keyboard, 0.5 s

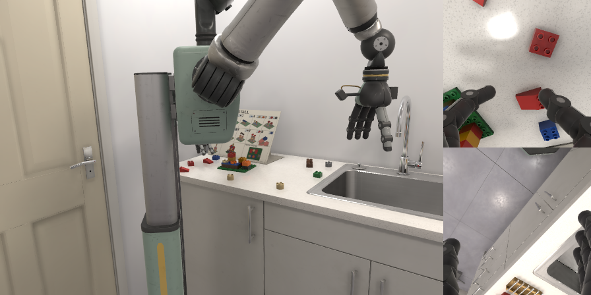R 382 175 831, 0 100 0, -7 0 100, 126, tips 0 -75 145, 23 74 147, 0 74 147, -23 74 147. L -123 392 1685, 2 100 -3, -43 4 90, 48, tips 0 34 145, 23 -100 131, 0 -32 146, -23 -99 132. Base. Camera 468, -1 22 98, 100 3 0

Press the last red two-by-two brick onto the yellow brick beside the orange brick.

L> a52 f25 w5 e10 index 0 -1 -1
